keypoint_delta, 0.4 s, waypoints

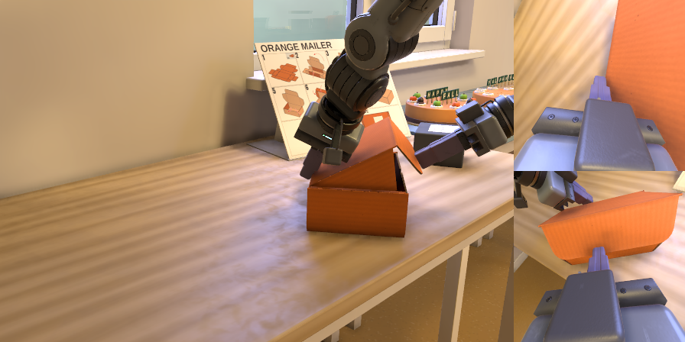R 283 247 848, -83 53 17, 20 0 98, 0. L 89 271 866, -27 80 53, 89 41 -17, 0. Base. Camera 1133, 0 30 95, 100 0 0

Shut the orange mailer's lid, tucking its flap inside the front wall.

R456476509538549487540549496 L503501500506502499497499501 B500500500
